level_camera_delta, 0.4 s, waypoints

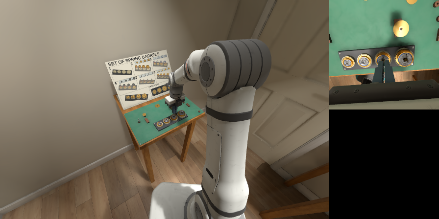R 60 525 527, 0 100 1, 85 0 53, 3. Base. Camera 595, 0 70 72, 100 0 0

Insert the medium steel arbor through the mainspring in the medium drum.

R498502497500500500497 B500500500
